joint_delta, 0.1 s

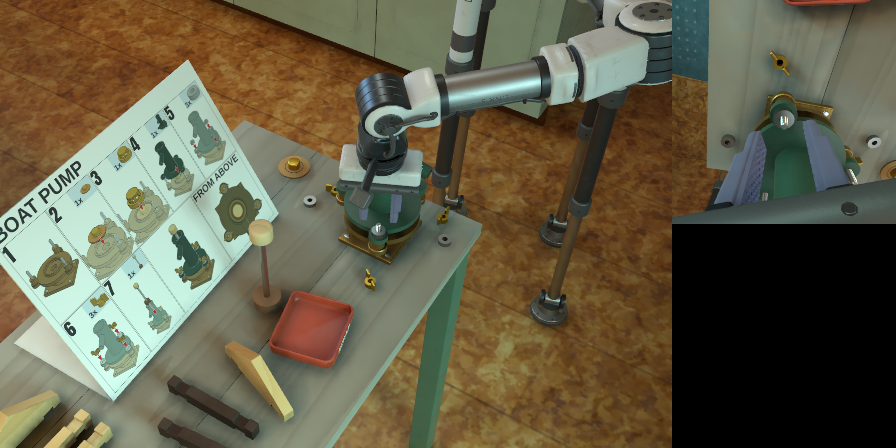R joints -28 99 96 94 75 85 -74, 727 -179 891, -11 -1 -99, 16 -99 -1, 34. Torso joints 617. Camera 1557 1 1787, -65 -19 -74, -29 96 0

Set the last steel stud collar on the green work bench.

R498494507510505493494500
